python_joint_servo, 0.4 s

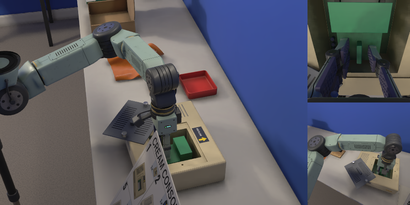R joints -19 102 80 99 77 98 96, 651 -267 851, 0 0 -100, 3 -100 0, 32. Torso joints 542. Camera 436 -1158 1706, 17 78 -60, 97 -24 -4
arm.servo_j([-0.328, 1.780, 1.398, 1.731, 1.337, 1.707, 1.676])
arm.gripper.move(0.032)
torso.move(0.542)

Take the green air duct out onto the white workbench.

arm.gripper.move(0.000)
